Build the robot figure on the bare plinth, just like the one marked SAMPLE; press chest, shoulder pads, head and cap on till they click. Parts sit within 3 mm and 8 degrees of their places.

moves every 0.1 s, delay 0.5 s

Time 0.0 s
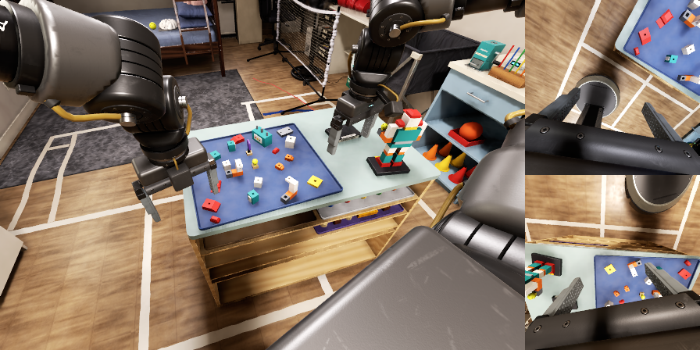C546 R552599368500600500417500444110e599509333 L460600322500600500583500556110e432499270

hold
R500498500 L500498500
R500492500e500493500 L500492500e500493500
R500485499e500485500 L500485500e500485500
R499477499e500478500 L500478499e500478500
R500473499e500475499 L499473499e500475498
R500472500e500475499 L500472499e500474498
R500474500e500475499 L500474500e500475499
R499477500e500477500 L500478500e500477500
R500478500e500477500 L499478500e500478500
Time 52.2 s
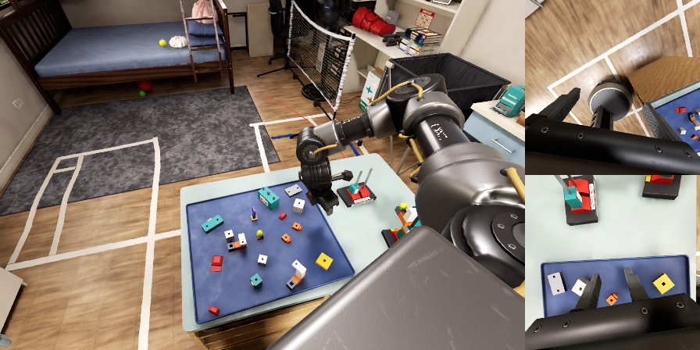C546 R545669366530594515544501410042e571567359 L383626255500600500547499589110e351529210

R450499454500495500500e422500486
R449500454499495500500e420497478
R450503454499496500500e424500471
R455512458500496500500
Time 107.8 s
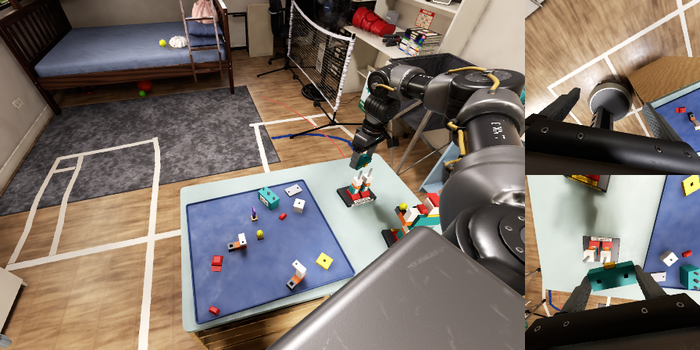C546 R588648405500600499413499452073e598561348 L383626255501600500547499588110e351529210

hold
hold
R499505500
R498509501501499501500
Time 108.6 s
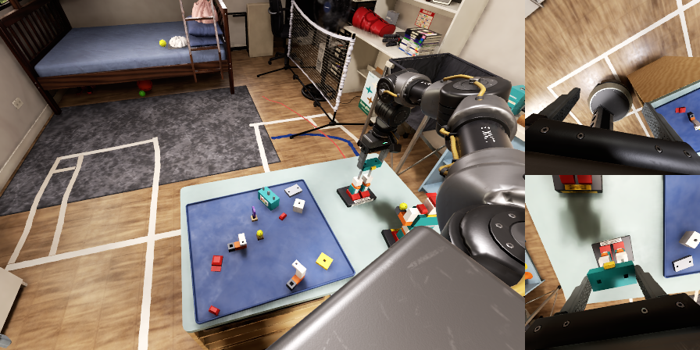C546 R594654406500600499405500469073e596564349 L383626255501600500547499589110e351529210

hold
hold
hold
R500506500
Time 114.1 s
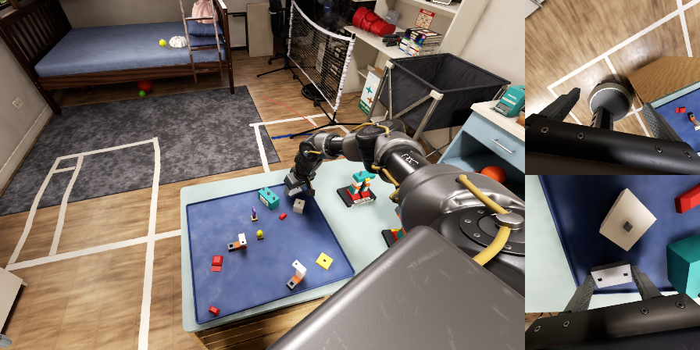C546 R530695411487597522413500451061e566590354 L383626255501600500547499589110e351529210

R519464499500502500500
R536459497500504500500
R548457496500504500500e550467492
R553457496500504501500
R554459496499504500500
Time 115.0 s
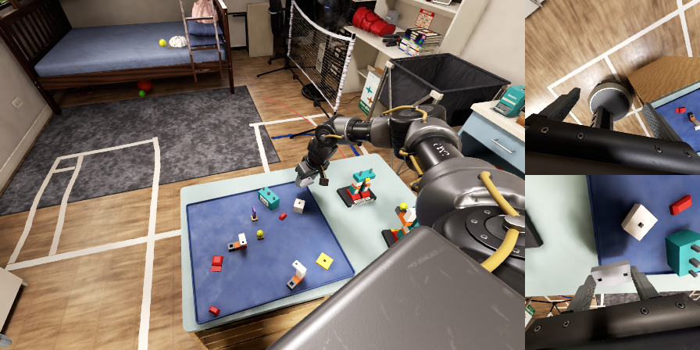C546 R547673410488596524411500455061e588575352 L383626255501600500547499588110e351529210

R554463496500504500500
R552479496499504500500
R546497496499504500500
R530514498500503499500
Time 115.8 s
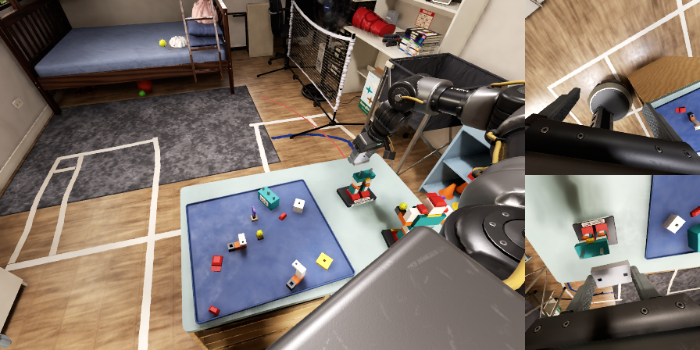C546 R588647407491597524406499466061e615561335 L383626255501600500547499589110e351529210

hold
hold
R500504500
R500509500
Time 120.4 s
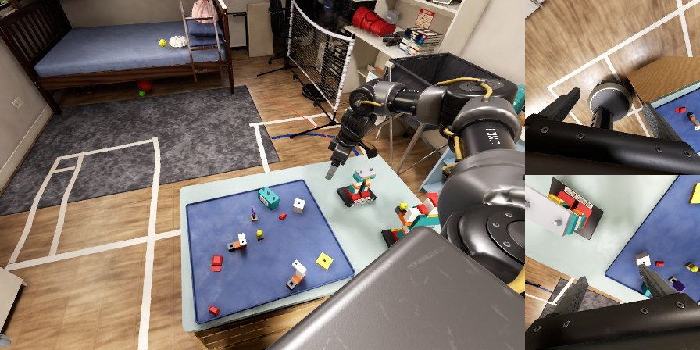C546 R551658402487599504471500404094e591566352 L383626255500600500547499589110e351529210

R446517495502469496500
R451517496502472496500
R461516497502476497500
R472516498502481498500
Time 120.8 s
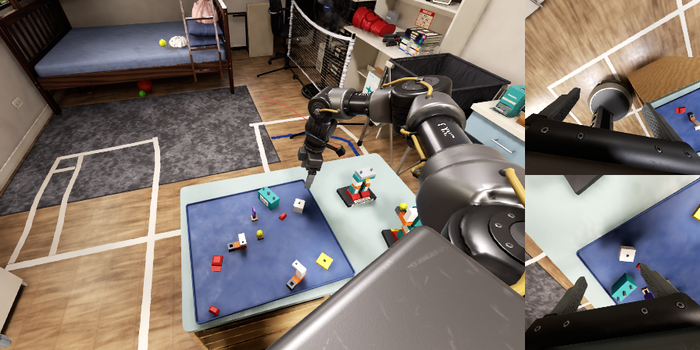C546 R531665400492600499511500401094e569568359 L383626255501600500547499589110e351529210

R484512499502488499500
hold
R500502500500499500500
R501500500
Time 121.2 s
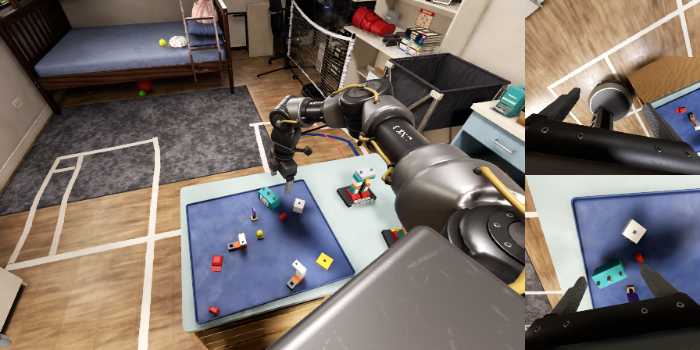C546 R510672398498600498551499414094e546573361 L383626255501600500547499589110e351529210

hold
R500502500
R500514500
R500526500
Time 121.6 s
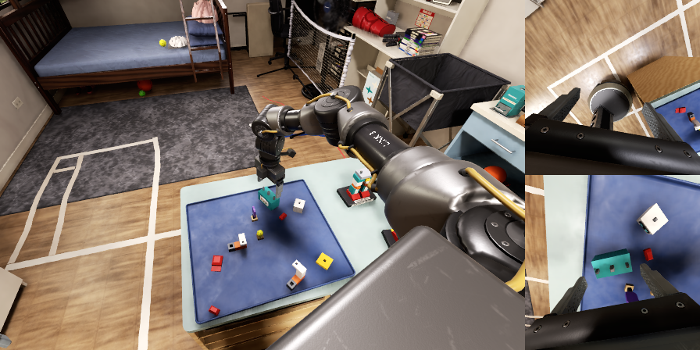C546 R504676398500600500563500423094e541575360 L383626255501600500547499588110e351529210

R500533500
R500531500
R500523500
R500515500501500500460
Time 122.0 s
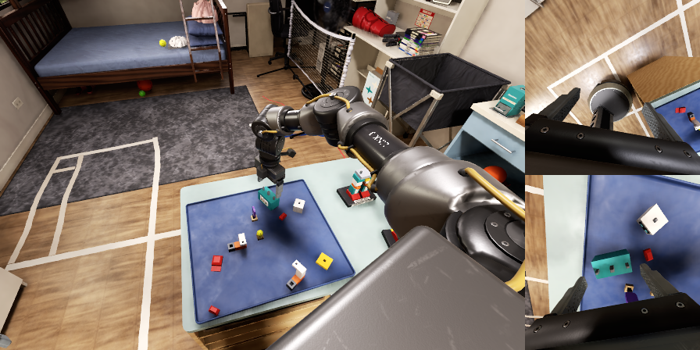C546 R504677398500600500563500423094e540576359 L383626255501600500547499588110e351529210

R500507500501500500460
R500503499500500500460
R500500500500500500460
R500500500500500500460
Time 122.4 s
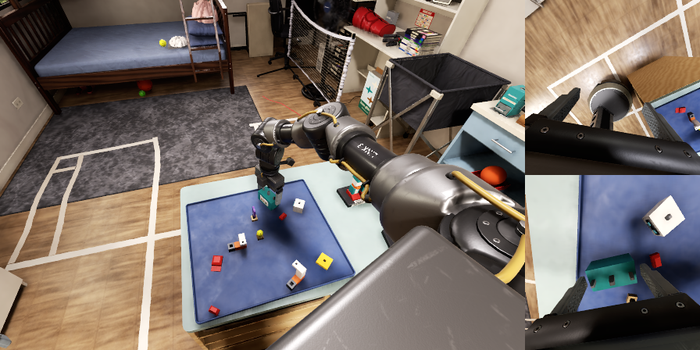C546 R504689397500600499563499423094e534585356 L383626255501600500547499589110e351529210

R501500500500500500490
R501498500500500500490
R501489500500500500490
R502477500500498500500
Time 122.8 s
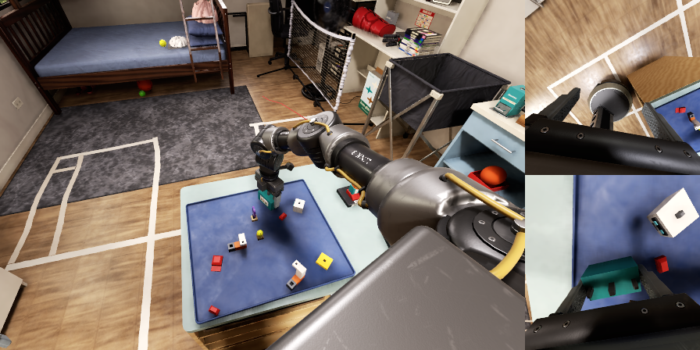C546 R504692398500600500563500423080e533587355 L383626255501600500547499589110e351529210

R513465502500492500500e526467513
R527459503500485500500
R543462504500481500500
R553468504499480500500
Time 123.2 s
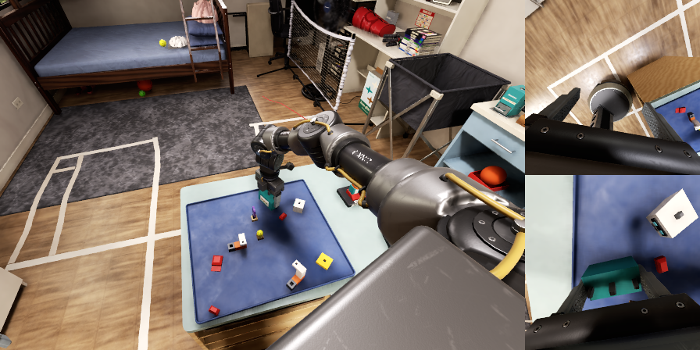C546 R504689397500600500564500423080e534586356 L383626255501600500547499589110e351529210

R558473505499479500500
R559474506499479500500
R559474506500479500500
R558474505500479500500
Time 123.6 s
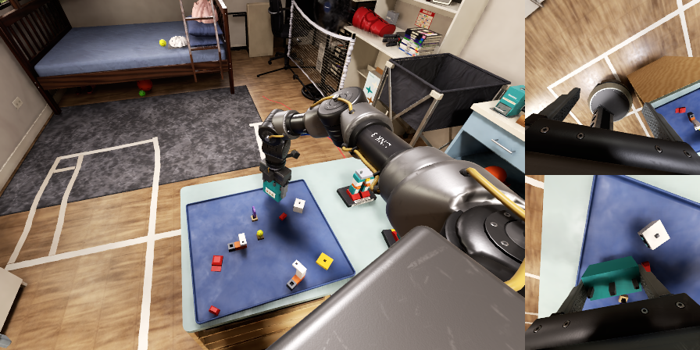C546 R514676399500600501576500435080e549572361 L383626255501600500547499588110e352529210

R558475505500479500500
R558475505500479500500e541489487
R559475506500479500500e539492486
R559475506500479500500e534492486
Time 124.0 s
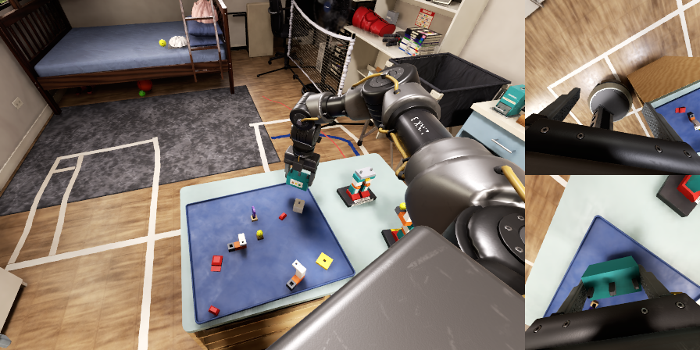C546 R537665401500600500592500460080e569562360 L383626255501600500547499589110e351529209

R558476505500479499500e528494487 Le500502499
R557477505500480499500
R554485504499481499500
R547491505500483500500
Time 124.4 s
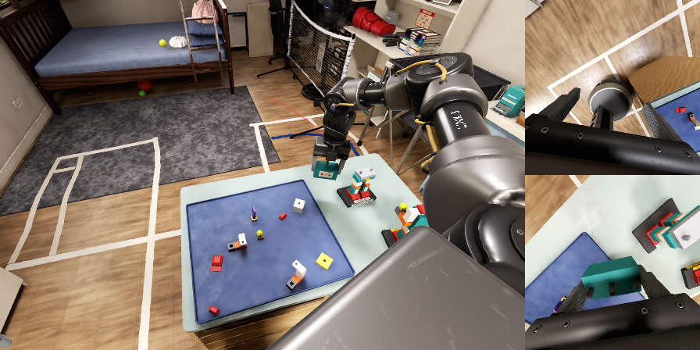C546 R561656403500600500599500489080e586557355 L383627255501600500547499588110e351530210

R533505503500487500500
R519514502500490500500
R507512501e498510502
hold
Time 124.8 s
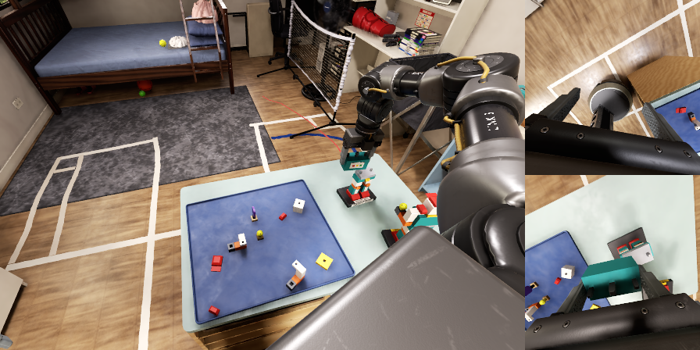C546 R584647405500600500599500517080e596554350 L383626255501600500547499589110e351530210

hold
hold
hold
R500505500
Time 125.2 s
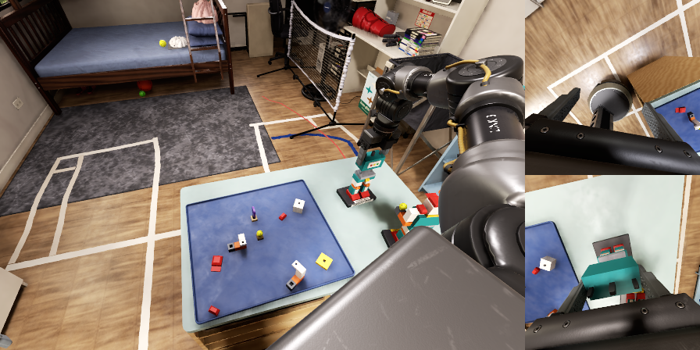C546 R593650406500600499595500531080e596556349 L383626255501600500547499589110e351530210

R501510500
R501511500
R500508500
R499507500
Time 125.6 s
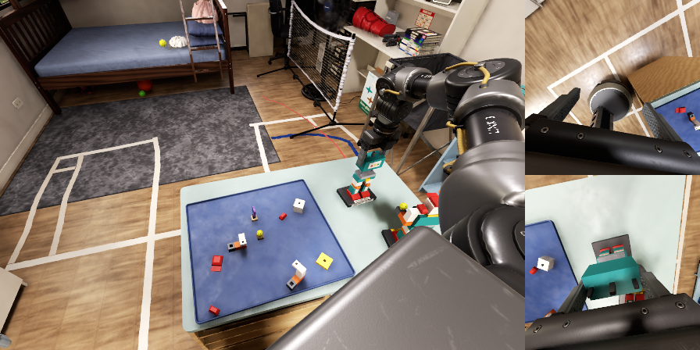C546 R593650406500600500595500531080e597557349 L383626255501600500547499589110e351530210

R500506499
R500504499
R500501500
hold
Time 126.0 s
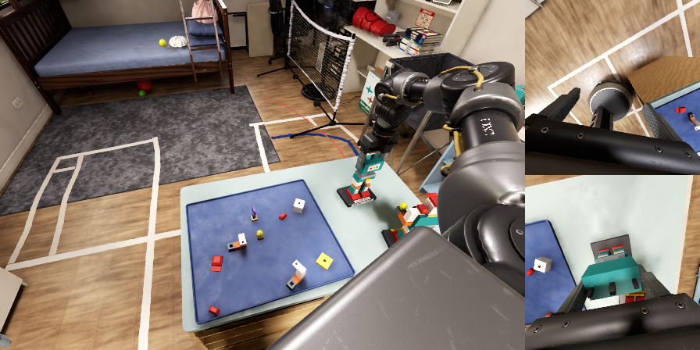C546 R594654406500600500595500531080e596559350 L383626255501600500547499589110e351530209

hold
R500502500
R500505500
R500507500
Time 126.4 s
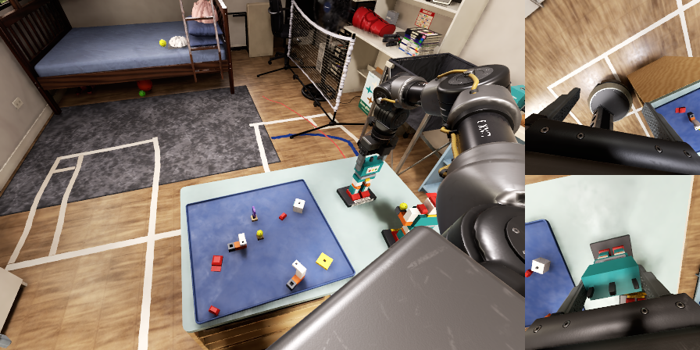C546 R594656406500600500595500531080e595560350 L383626255501600500547499589110e351530210

R500507500
R500509500
R500512500500499500500
R500514500
R501514500
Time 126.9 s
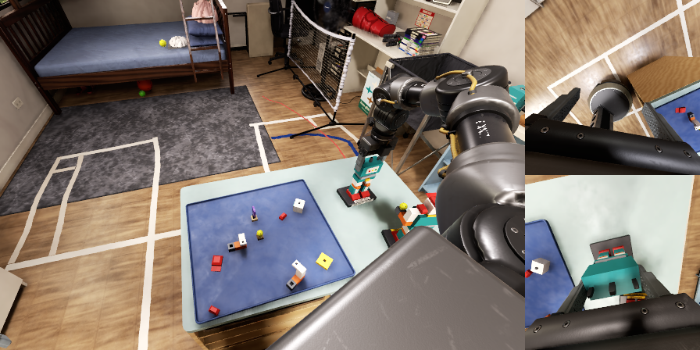C546 R594657406500600500595500531080e595561350 L383626255501600500547499589110e351530210

R501510500
R501505500
R501501500
R501498500
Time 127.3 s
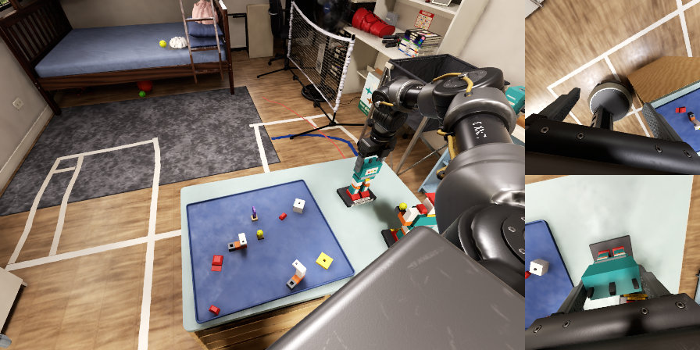C546 R594658407500600501595500531080e595562352 L383626255501600501547499588110e352530211

R501497500
hold
R500497500
hold
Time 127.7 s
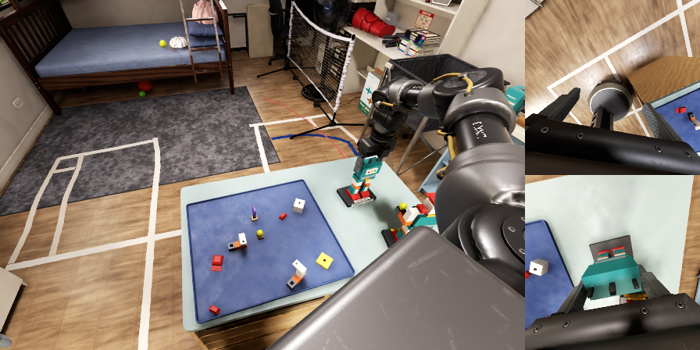C546 R594658406500600500595500531080e596561350 L383626255501600501547499588110e351530210

hold
R500499499
hold
hold
hold
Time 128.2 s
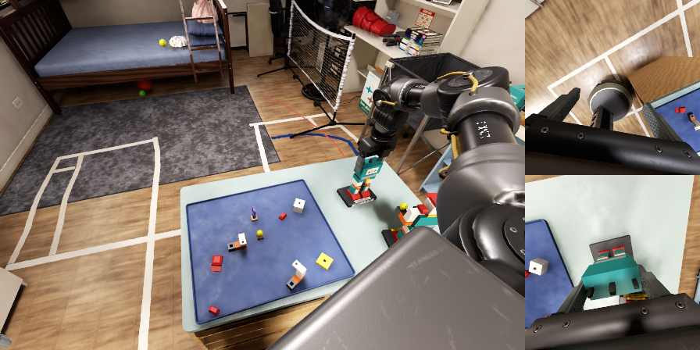C546 R594658406500600500595500532080e596561350 L383626255501600500547499589110e351530209

R500499500500500500510
R500499500500500500506
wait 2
R500495499
R500483500
R500467499
R498451497500497500500
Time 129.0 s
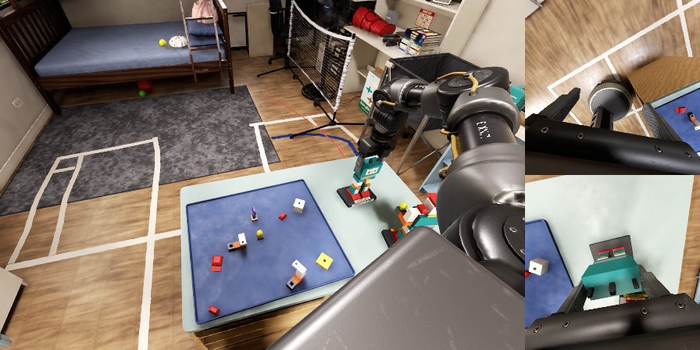C546 R594657406500600500595500532085e596561350 L383626255501600500547499589110e351530210

R492452487499494500500
R481474470499492500500
R472502456499490500470
R469524450500489500500
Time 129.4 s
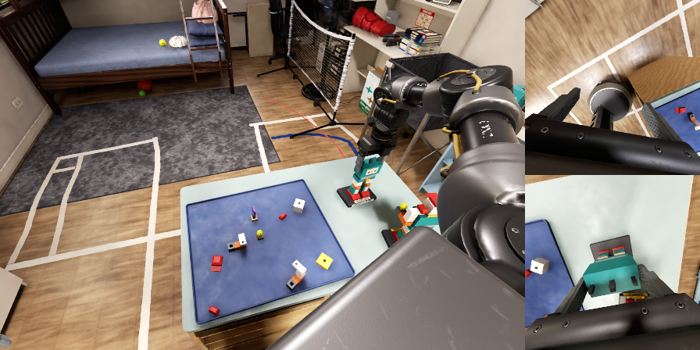C546 R594653406500600501595500532086e598557349 L383626255501600500547499589110e351530209

R469535450500489500500
R469539450499490500500
R468539451499490501500
R468539451499489501500
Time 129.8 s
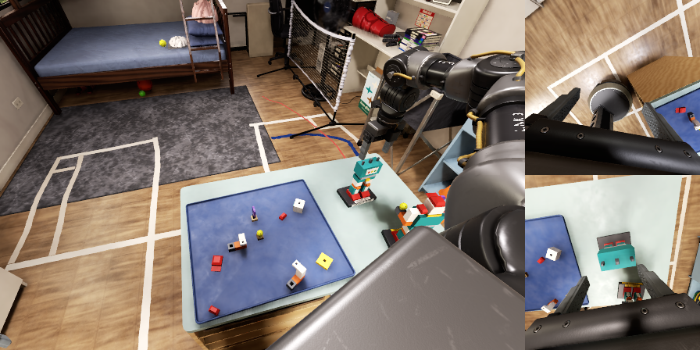C546 R589639399500600500592500539086e608552342 L383626255501600500547499589110e351530210

R469540450499489501500
R469540450499489501500
R469540450500489501500
R469539450500489501500
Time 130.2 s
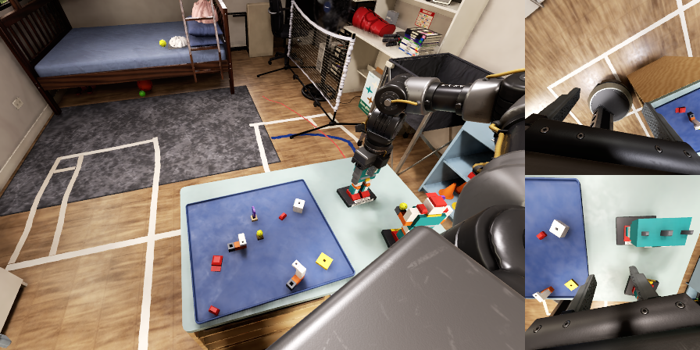C546 R576652379501600501585499553056e612557338 L383626255501600500547499589110e351530210

R470537453500490501500
R472536456499491501500
R477533463499492500500
R484528474500493500500
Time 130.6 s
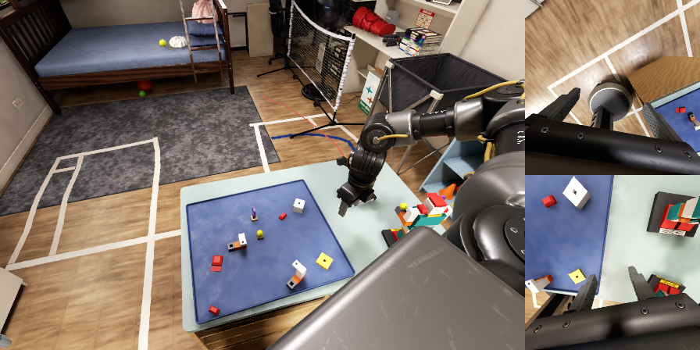C546 R562670357501600500575499567056e608563342 L383626255501600500547499589110e351530210

R490521484500495501500
R496510493
hold
hold
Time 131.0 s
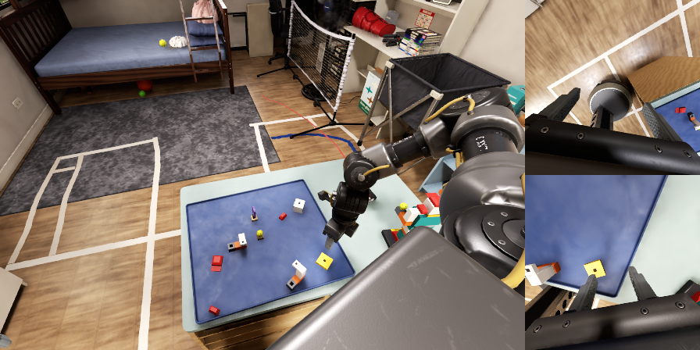C546 R552683341500600500566500575056e596573348 L383626255501600500547499589110e351530210

R500500500
hold
R500504500
R500509499
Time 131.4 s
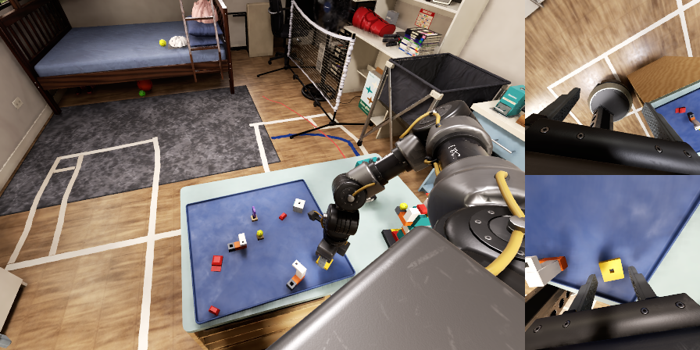C546 R549690336500600500562500579056e593577349 L383626255501600500547499588110e351530210

R500512499
R500512500
R500509500
R500506500500500500460
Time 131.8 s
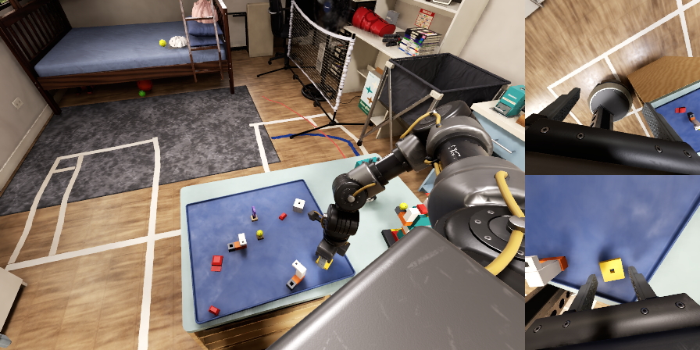C546 R549690336500600500562500578056e593577349 L383626255501600500547499589110e351530210

R500503500500500500460
R500501500500500500460
R500500500500500500460
R500499500500500500490
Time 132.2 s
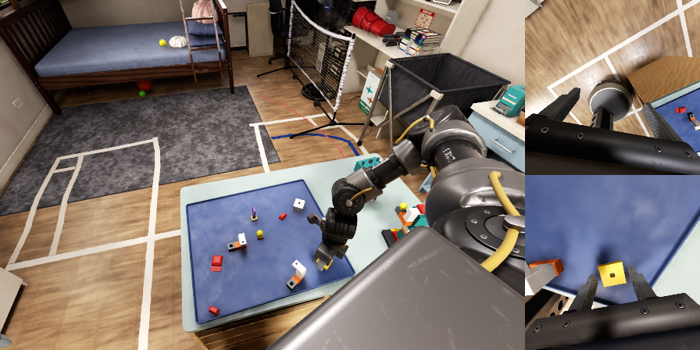C546 R549695335500600500562500579056e591580349 L383626255501600500547499589110e351530210

R500490500500502500490
R500477500500504500490
R503461505501514500500
R507451511500525500500
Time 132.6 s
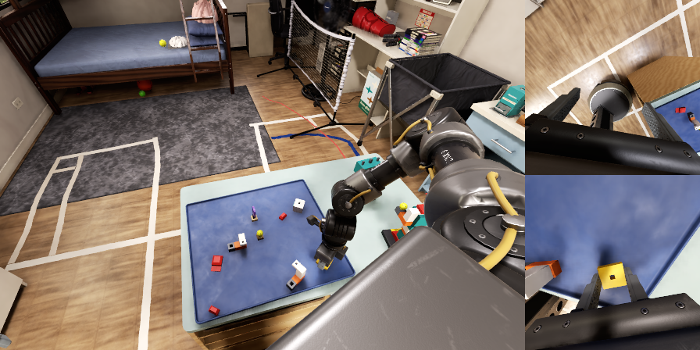C546 R549696335500600500562500579040e591581349 L383626255501600500547499589110e351530210

R515448522500533499500
R521453533500536499500
R526461541500537499500
R529467545499537500500
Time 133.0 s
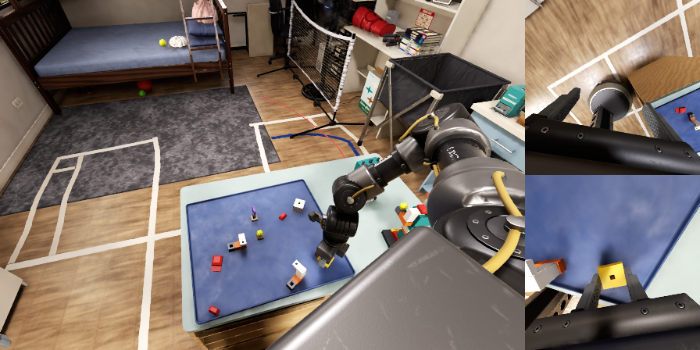C546 R549685337499600501571500570040e595576348 L383626255501600500547499589110e351530210

R531469548499538500500
R531470548500537499500
R531471548500537499500
R531471548500536499500
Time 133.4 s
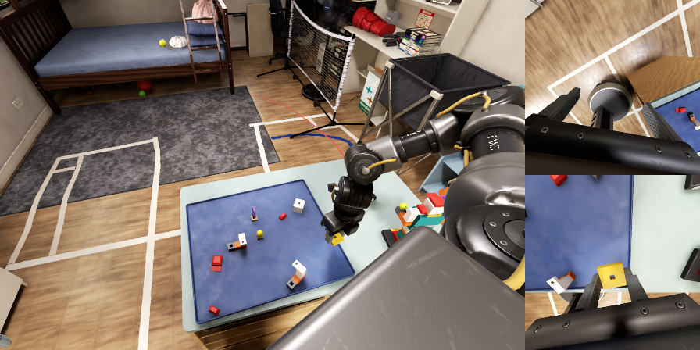C546 R556668348500600501594500534040e607565342 L383626255501600500547499588110e351530210

R531471549500537499500
R530471548501536499500
R530470548501537499500e489490510 Le500501500
R530471547500536499500e482488514
